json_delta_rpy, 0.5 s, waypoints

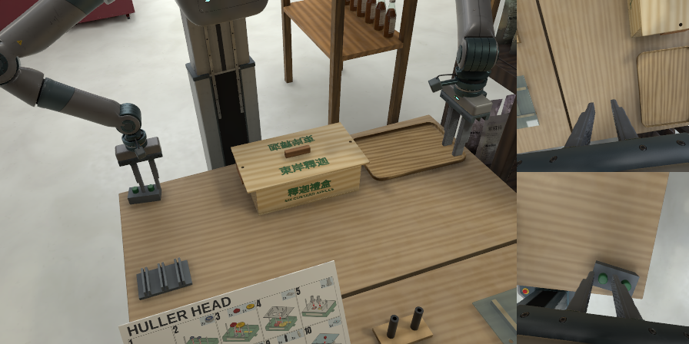R 245 -370 766, 0 0 -100, -9 -100 0, 36. L 665 400 950, 0 0 -100, -99 11 0, 35. Base. Camera 1349 -341 1692, -72 22 -66, 35 93 -8

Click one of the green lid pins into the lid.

{"right": {"position": {"x": -0.3, "y": 0.1, "z": 1.6}, "grip": 0.00}, "left": {"position": {"x": 0.1, "y": 0.0, "z": -0.1}}, "base": {"forward": 0.0, "left": 0.1, "turn_left": 0.0}}
